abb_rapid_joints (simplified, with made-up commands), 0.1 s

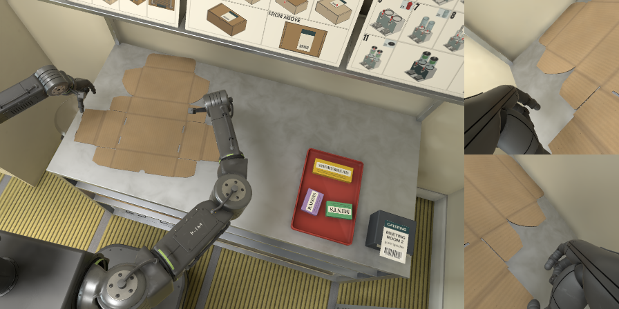R joints 73 35 -78 61 69 -61 18, 660 -240 807, -21 -4 -98, 96 16 -21, 29, tips 13 11 91, 13 68 91, 5 36 63, -8 34 56, -18 33 50. L joints 68 38 -75 77 58 -68 40, 624 213 808, -21 0 -98, -98 1 21, 56, tips 13 8 104, 13 -85 105, 6 -37 63, -9 -34 55, -18 -33 50. Torso joints 651. Base. Camera 113 -398 1829, 38 7 -92, 22 -98 2
T_ROB_R: MoveAbsJ [72.7,34.6,-78.4,61.0,68.8,-60.8,18.5], v10, fine, tool0;
T_ROB_R: g_MoveTo 28.6;
T_ROB_R: Set_thumb [12.6,10.8,91.0];
T_ROB_R: Set_index [13.0,67.7,91.4];
T_ROB_R: Set_middle [5.0,36.5,62.5];
T_ROB_R: Set_ring [-8.1,33.8,55.7];
T_ROB_R: Set_little [-17.9,32.7,50.5];
T_ROB_L: MoveAbsJ [68.4,38.3,-74.6,77.0,57.5,-68.0,39.9], v10, fine, tool0;
T_ROB_L: g_MoveTo 55.9;
T_ROB_L: Set_thumb [12.8,7.6,104.0];
T_ROB_L: Set_index [13.1,-85.2,104.8];
T_ROB_L: Set_middle [5.5,-36.6,62.6];
T_ROB_L: Set_ring [-8.6,-33.8,55.4];
T_ROB_L: Set_little [-17.7,-32.9,50.4];
Set_torso [650.6];
Set_base [0.0,0.0,0.0];

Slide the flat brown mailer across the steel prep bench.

T_ROB_R: MoveAbsJ [69.8,33.0,-78.5,57.6,68.0,-57.3,17.2], v150, fine, tool0;
T_ROB_R: g_MoveTo 28.9;
T_ROB_R: Set_thumb [12.7,10.6,90.9];
T_ROB_R: Set_index [13.0,67.8,91.4];
T_ROB_R: Set_middle [5.0,36.5,62.8];
T_ROB_R: Set_ring [-8.2,34.1,55.6];
T_ROB_R: Set_little [-17.5,32.7,50.8];
T_ROB_L: MoveAbsJ [65.4,37.5,-75.2,75.1,55.6,-64.6,40.1], v150, fine, tool0;
T_ROB_L: g_MoveTo 39.5;
T_ROB_L: Set_thumb [12.8,-4.6,95.9];
T_ROB_L: Set_index [13.1,-72.5,95.1];
T_ROB_L: Set_middle [5.6,-36.6,62.5];
T_ROB_L: Set_ring [-8.7,-34.2,55.5];
T_ROB_L: Set_little [-17.9,-32.9,50.6];
Set_base [0.0,-0.1,0.0];
